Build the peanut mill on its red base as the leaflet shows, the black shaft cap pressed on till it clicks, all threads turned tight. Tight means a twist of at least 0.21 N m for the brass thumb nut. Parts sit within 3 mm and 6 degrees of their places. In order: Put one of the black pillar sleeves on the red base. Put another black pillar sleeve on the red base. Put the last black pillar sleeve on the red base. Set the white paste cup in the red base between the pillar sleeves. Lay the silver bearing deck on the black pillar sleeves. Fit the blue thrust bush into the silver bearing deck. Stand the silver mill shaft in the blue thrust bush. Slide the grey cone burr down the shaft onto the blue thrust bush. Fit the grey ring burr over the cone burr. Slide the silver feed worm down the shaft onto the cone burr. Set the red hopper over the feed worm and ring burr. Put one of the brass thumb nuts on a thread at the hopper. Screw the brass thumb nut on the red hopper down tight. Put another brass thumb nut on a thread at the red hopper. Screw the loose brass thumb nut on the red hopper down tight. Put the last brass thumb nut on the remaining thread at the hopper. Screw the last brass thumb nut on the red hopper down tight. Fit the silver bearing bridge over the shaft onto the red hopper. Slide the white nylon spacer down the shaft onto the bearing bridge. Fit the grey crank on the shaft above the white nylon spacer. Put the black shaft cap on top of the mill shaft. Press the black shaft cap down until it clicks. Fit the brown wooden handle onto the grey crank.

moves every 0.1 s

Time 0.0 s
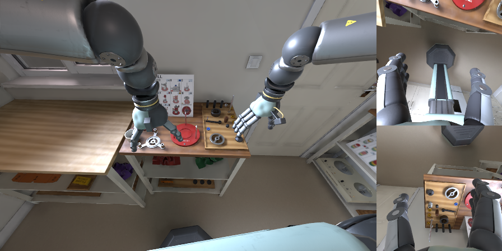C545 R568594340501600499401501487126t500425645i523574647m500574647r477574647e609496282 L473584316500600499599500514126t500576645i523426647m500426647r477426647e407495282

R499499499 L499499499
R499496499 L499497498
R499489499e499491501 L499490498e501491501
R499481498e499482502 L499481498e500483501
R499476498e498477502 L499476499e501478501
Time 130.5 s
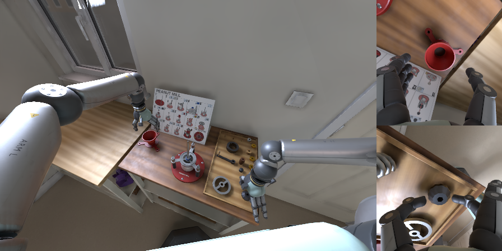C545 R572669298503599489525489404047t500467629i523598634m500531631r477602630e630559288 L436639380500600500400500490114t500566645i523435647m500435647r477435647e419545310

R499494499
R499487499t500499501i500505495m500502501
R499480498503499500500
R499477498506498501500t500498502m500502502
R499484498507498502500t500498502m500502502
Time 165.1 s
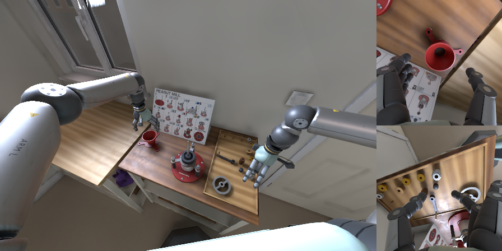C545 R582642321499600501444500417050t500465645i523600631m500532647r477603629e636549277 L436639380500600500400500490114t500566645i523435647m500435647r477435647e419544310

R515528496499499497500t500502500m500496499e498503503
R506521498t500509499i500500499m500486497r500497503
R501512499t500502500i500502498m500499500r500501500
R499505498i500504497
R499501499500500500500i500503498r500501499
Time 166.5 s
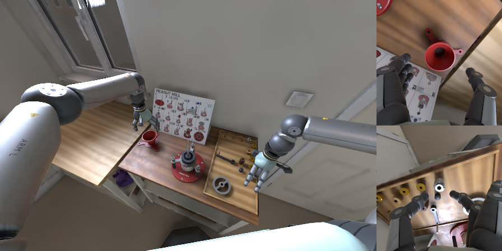C545 R584651321500600500445500417043t500469645i523601631m500529647r477601630e636550278 L436639380500600500400500490114t500566645i523435647m500435647r477435647e419544310

hold
hold
R499504498500499500500
R499511498
R499517499
R499519499500499500500e497508508
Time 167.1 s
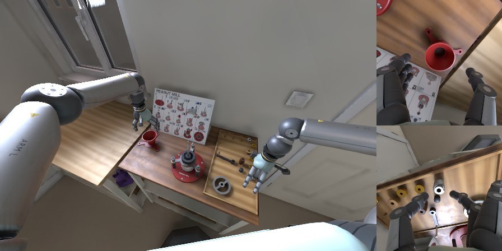C545 R584655321500600500445500416043t500469645i523601631m500529647r477601630e635551279 L436639380500600500400500490114t500566645i523435647m500435647r477435647e419544310

R499516498e498508506
R499509499
R499503499501500500500
hold
hold
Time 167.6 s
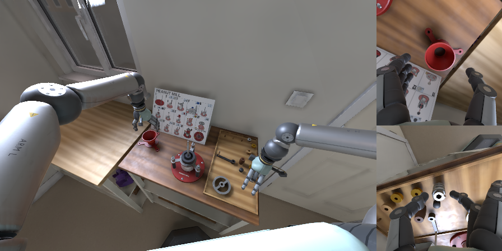C545 R584660321500600500446500416043t500469645i523601631m500529647r477601630e635553280 L436639380500600500400500490114t500566645i523435647m500435647r477435647e419544310

Rt500502500i500502498m500498500
Rt500505500m500494500
Rt500509500m500491500
Rt500511500m500489500
Rt500512500m500489500
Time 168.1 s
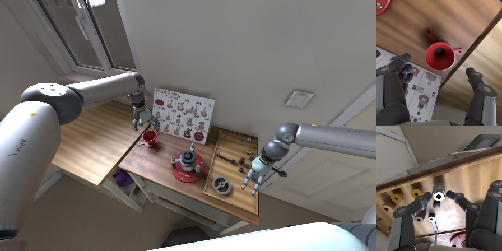C545 R584660321500600500446500416027t500476645i523600631m500521647r477601630e635553280 L436639380500600500400500490114t500566645i523435647m500435647r477435647e419544310

Rt500503499i500502498m500495498r500501499
Rt500505498i500499500m500489496r500499501
Rt500510496i500497503m500482492r500496504
Rt500512495i500494504m500481492r500493506
Rt500514495i500494504m500480492r500492506
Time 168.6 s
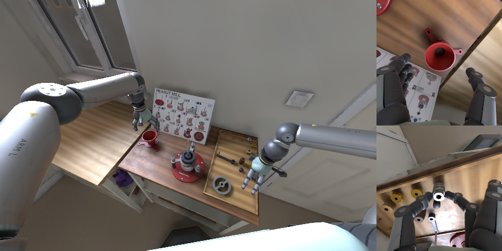C545 R584660321500600500446500416023t500478645i523595636m500519646r477597634e635553280 L436639380500600500400500490114t500566645i523435647m500435647r477435647e419544310

Ri500494504m500481493
Rt500513496i500493504r500494504
Ri500493504r500493504
R499498499i500493504r500493504
R497492500i500493504r500493504
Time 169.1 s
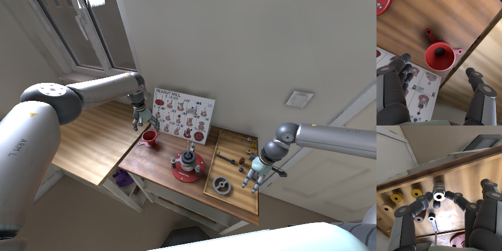C545 R584660321500600500446500416023t500478645i523585641m500519646r477586641e635553280 L436639380500600500400500490114t500566645i523435647m500435647r477435647e419544310

R492484501500501500500i500493504r500493504
R480476503500503500500
R468470506500504500500
R461468507500505500500i500497501r500498501
R458468509500506500500
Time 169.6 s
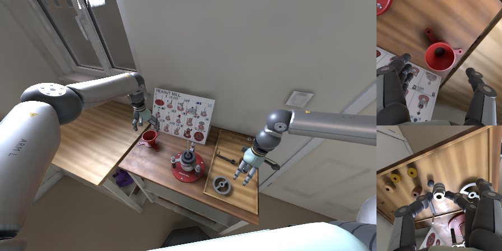C545 R570646324500600501440501420023t500478645i523578645m500519646r477581644e630549289 L436639380500600500400500490114t500566645i523435647m500435647r477435647e419544310

R459469508499506500500
R458468508499506501500e471476532
R458468508500506501500e467468530
R459468508500505500500e464463527
R460469508500505500500e464469523
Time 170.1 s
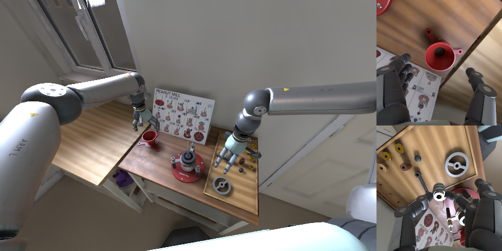C545 R547629329500600500432500427023t500478645i523577645m500519646r477580644e614534305 L436639380500600500400500490114t500566645i523435647m500435647r477435647e419544310

R459469509500506500500e465474520
R459469509500506501500e462470516
R459469509500505501500e461471513
R460469509500505500500e462478512
R460469508500506500500e462476508
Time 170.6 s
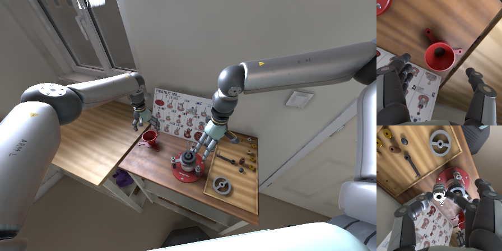C545 R525613335500600501424500435023t500478645i523577645m500519646r477580644e594519312 L436639380500600500400500490114t500566645i523435647m500435647r477435647e420544310

R459468509500506501500e460473504
R459469509501506501500e461477503
R459469509501506500500e461483503
R461472508500505500500e460483500
R466483507500505500500e463485498
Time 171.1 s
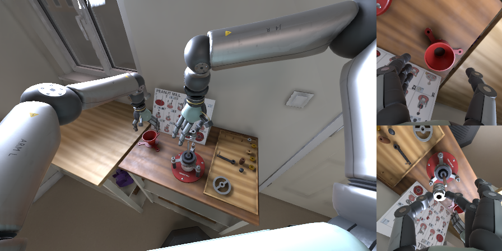C545 R503597340500600501417500444023t500478645i523577645m500519646r477580644e573506313 L436639380500600500400500490114t500566645i523435647m500435647r477435647e420544310

R472495506500504500500e470493501
R484504503e482502504
R496508500e495506505
R502506499501500501500e500504503
hold
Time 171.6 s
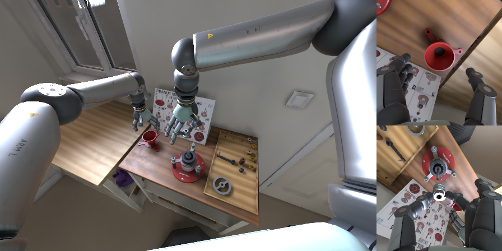C545 R497599341499600502416500446023t500478645i523577645m500519646r477580644e565506314 L436639380500600500400500490114t500566645i523435647m500435647r477435647e420544310

hold
hold
hold
hold
R501499499
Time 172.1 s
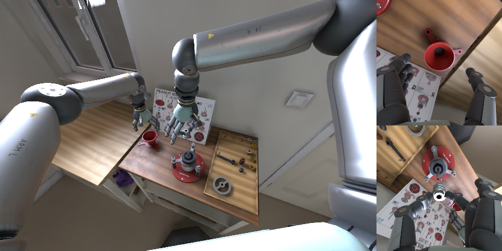C545 R497599341499600502416500446023t500478645i523577645m500519646r477580644e566506314 L436639380500600500400500490114t500566645i523435647m500435647r477435647e420544310

hold
hold
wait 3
R501500499
hold
hold
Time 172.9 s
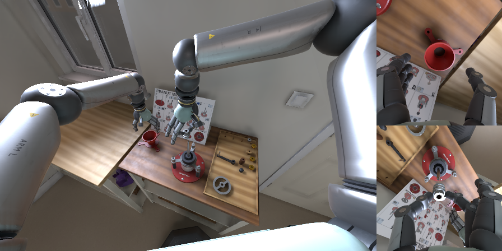C545 R498600341499600502416500446023t500478645i523577645m500519646r477580644e566506314 L436639380500600500400500490114t500566645i523435647m500435647r477435647e420544310

hold
R503499494
R506501490499501499500
R507503490
R505505492
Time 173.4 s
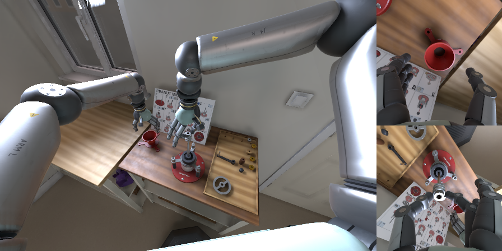C545 R500601338500600501415501447023t500478645i523577645m500519646r477580644e567506314 L436639380500600500400500490114t500566645i523435647m500435647r477435647e420544310

R503506495
R501507498
R500507499
R500506498
hold
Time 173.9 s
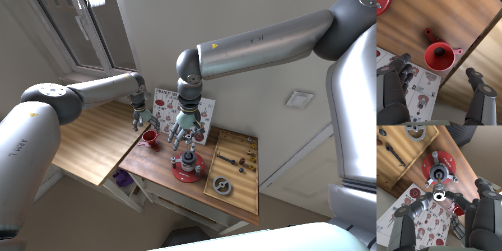C545 R500605338500600501415501447023t500478645i523577645m500519646r477580644e568508315 L436639380500600500400500490114t500566645i523435647m500435647r477435647e420544310

hold
hold
R500502499
R500504499
R500505499
R500505499
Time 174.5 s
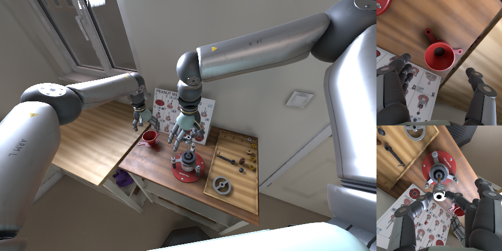C545 R500607338500600501415501447023t500478645i523577645m500519646r477580644e568509316 L436639380500600500400500490114t500566645i523435647m500435647r477435647e420544310

R501503498
hold
hold
hold
R500507499
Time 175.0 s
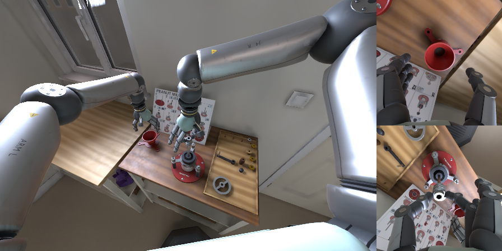C545 R500608338500600501415501447023t500478645i523577645m500519646r477580644e568510316 L436639380500600500400500490114t500566645i523435647m500435647r477435647e420544310

R500516499
R500524499500501500500
R501529499e494515508
R501532498
R500530498
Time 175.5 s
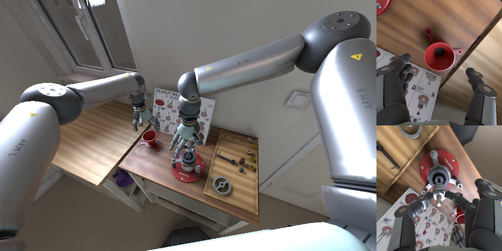C545 R500621338500600501415501448023t500478645i523577645m500519646r477580644e566517320 L436639380500600500400500490114t500566645i523435647m500435647r477435647e420544310

R500528499
R501525499
R501518498
R500510498
R500503499
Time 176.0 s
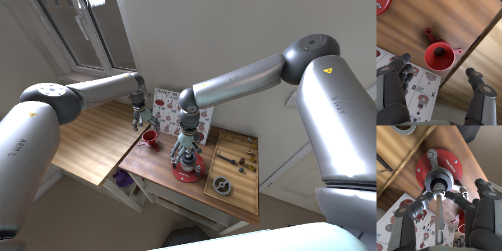C545 R500633338500600501415501447023t500478645i523577645m500519646r477580644e564524323 L436639380500600500400500490114t500566645i523435647m500435647r477435647e420544310

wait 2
Rt500510497m500485495r500499500
Rt500503499m500495499
Rt500499500m500501500r500501500
Rr500501500
Rt500499500
Rt500499500m500500499
Rt500497500m500502500
Rt500493500i500508496m500507500r500507496
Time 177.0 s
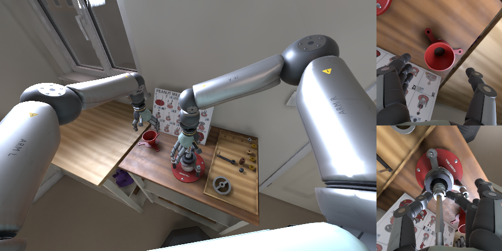C545 R500633338500600501415501447028t500476645i523577645m500522646r477581644e564524323 L436639380500600500400500490114t500566645i523435647m500435647r477435647e420544310

Rt500493500i500516491m500507500r500512493
Rt500496500i500517491m500505500r500513492
Ri500516490r500512492
Ri500511492r500509493
Ri500507494r500508493
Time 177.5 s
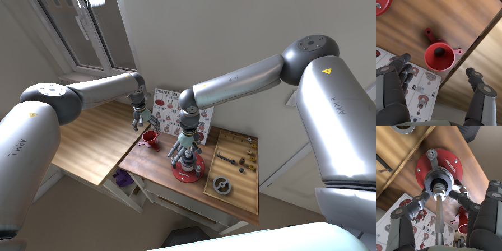C545 R500633338500600501415501447040t500470645i523598633m500528647r477597634e564524323 L436639380500600500400500490114t500566645i523435647m500435647r477435647e420544310

hold
Rr500503498
Ri500502498
Ri500501499
R501498499r500504496
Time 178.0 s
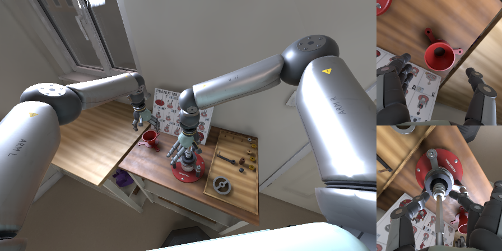C545 R500633338500600501415501447040t500470645i523602629m500528647r477599632e564524323 L436639380500600500400500490114t500566645i523435647m500435647r477435647e420544310

R501492499 L501503498
R500482499 L501508498500499500500
R500468499e503480492 L501512498
R500456498 L500514498
R502449498500499500500 L500511497
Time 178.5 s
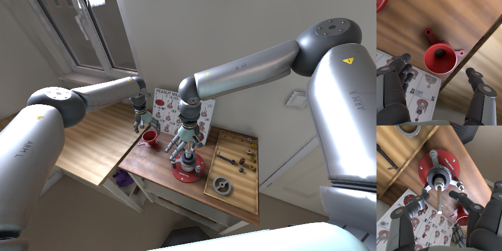C545 R500621338500600501415501447040t500470645i523602629m500528647r477602629e566516320 L437644380500600500401500490114t500566645i523435647m500435647r477435647e421548310

R508451498500497500500 L500506497
R523464498502492501500 L500503498
R538479497503488502500e539487483
R547496496502485502500e546497484 L502500498
R550511496502484502500e547508486
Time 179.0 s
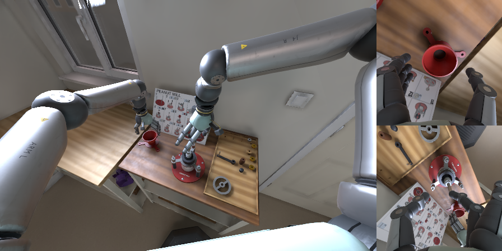C545 R515605337497600504425500434040t500470645i523602629m500528647r477602629e584508311 L437646380500600500401500489114t500566645i523435647m500435647r477435647e421549311

R549517497503484502500e548514486
R548517497503484503500e548517483 L499499499
R548517496503484503500e551526481
R548517496503484503500e548534479
R549517496502484502500e547533474
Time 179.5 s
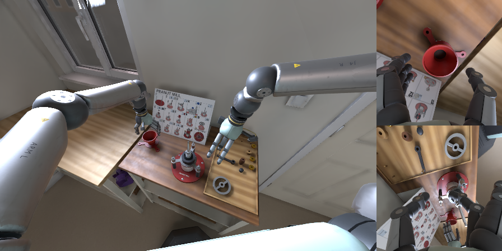C545 R542615336490599506449500414040t500470645i523602629m500528647r477602629e613520300 L436647380500600500401500489114t500566645i523435647m500435647r477435647e421549310

R549517497502484502500e543536471
R548517498502484503500
R548517497502483503500
R548516497502483503500
R547517498502484502500
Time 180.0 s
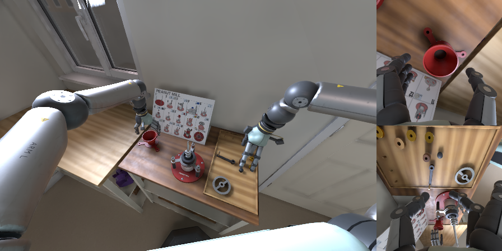C545 R568625335481598504478500402040t500470645i523602629m500528647r477602629e633538281 L436646380500600500401500489114t500566645i523435647m500435647r477435647e420549311

R546520498501485502500
R542523498501485502500
R534528498501488502500e507518488
R525533498500491501500e503516498
R515534498500495500500
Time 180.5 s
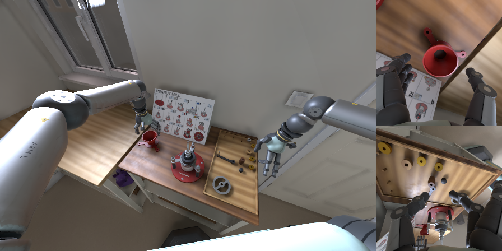C545 R589640334475597499502499400040t500470645i523602629m500528647r477602629e639550271 L436647380500600500401500489114t500566645i523435647m500435647r477435647e420549311

R506531499501498500500
R501522499
R500513498
R499505498
hold
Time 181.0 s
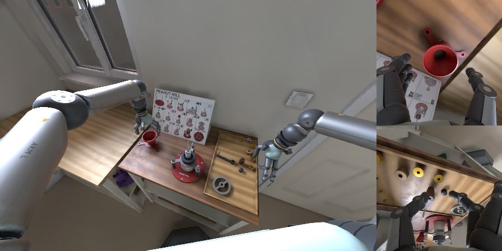C545 R591651334475597499504500400040t500470645i523602629m500528647r477602629e638552272 L436647380500600500401500489114t500566645i523435647m500435647r477435647e420549311

hold
hold
hold
R499498499
R498498499
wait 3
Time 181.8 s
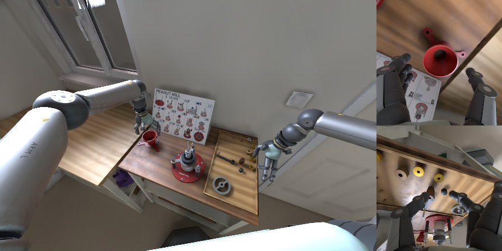C545 R591651334475597499504500400040t500470645i523602629m500528647r477602629e638552272 L436647380500600500401500489114t500566645i523435647m500435647r477435647e420549311

L499505498
L498512498500499500500
L497518498
L498520498
L499517498
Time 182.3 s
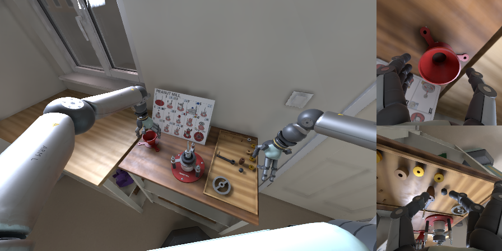C545 R591651334475597499504500400040t500470645i523602629m500528647r477602629e638552272 L436655380500600500401500489114t500566645i523435647m500435647r477435647e422554311

L499511498
L499504498
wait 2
Lt500498500i500501500m500502500r500502500
Lt500495500i500504500m500505500r500505500
Lt500491500i500508500m500508500r500508500
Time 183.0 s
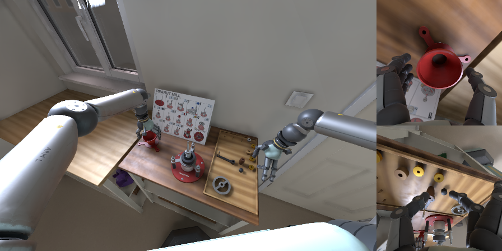C545 R591651334475597499504500400040t500470645i523602629m500528647r477602629e638552272 L436657380500600500401500489110t500565645i523436647m500437647r477437647e423557311

Lt500489500i500510500m500510500r500510500
Li500511500m500511500r500511500
Lt500494500i500511500m500512500r500512500
Lt500495500i500511500m500512500r500512500
Lt500505500i500511500m500499500r500512500
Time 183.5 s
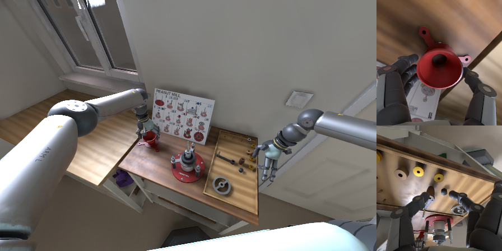C545 R591651334475597499504500400040t500470645i523602629m500528647r477602629e638552272 L436657380500600500401500489089t500555645i523452647m500449646r477453647e423557311

Lt500504500i500499500m500501500r500499500
Lt500493501i500500499m500504500r500501500
Lt500482501i500504500m500510501r500506500
Lt500472499i500513499m500516500r500514499
Lt500475498m500517499
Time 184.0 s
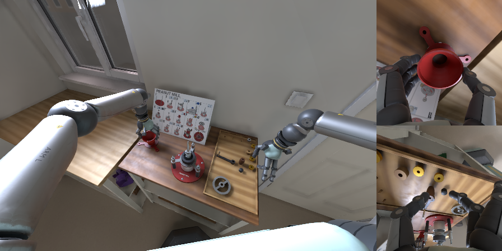C545 R591651334475597499504500400040t500470645i523602629m500528647r477602629e638552272 L435657380500600500401500489086t500554646i523456647m500451647r477456647e423556311

Lt500475498i500513499m500518499r500515499
Lm500518499
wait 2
L499491498
L499480498
L499463498
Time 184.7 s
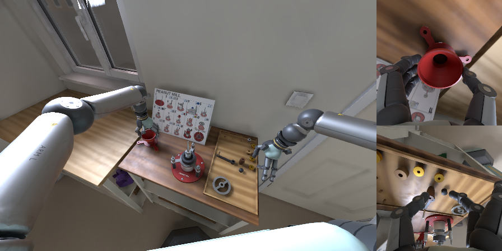C545 R591651334475597499504500400040t500470645i523602629m500528647r477602629e638552272 L436652380500600500401500489085t500554645i523457647m500451647r477457647e422554311

L499450497
L499443497
L500444496
L505445494e506465496
L511447491e507460493
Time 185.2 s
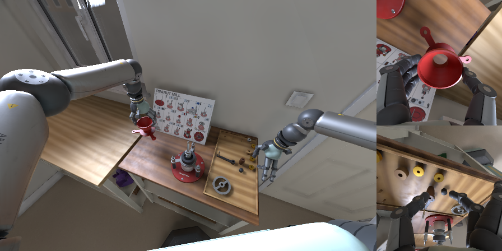C545 R591651334475597499504500400040t500470645i523602629m500528647r477602629e639552272 L437623379500600501401500489085t500554645i523457647m500451647r477457647e418536308

L520454483e505464492
L529461476e503467490
L535469472e505471491
L539474471e508474491
R499499499 L540477470e511477492
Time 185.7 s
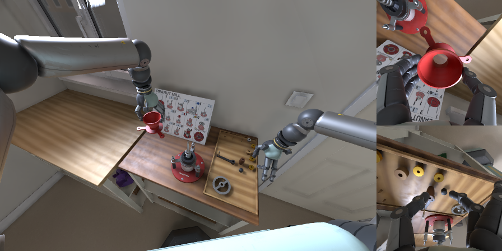C545 R591651334475597499504500400040t500470645i523602629m500528647r477602629e638552272 L456605367500600501401500488085t500554645i523457647m500451647r477457647e419518303

L540477470e512479492
L540477470e516478492
L540477470e518479492
L540477470e518483493
L540477470500501500500e521481491
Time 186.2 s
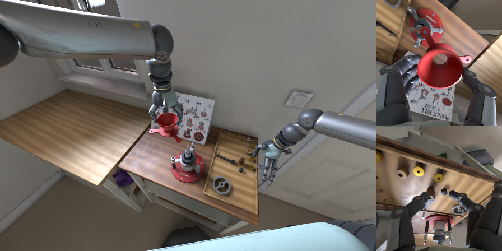C545 R591651334475597499504500400040t500470645i523602629m500528647r477602629e638552272 L478593351500600501401500488085t500554645i523457647m500451647r477457647e425506298

L540478470e523481490
L539482471e522488494
L536497473e519499501
L528513478e515508507
L517528486e509515511
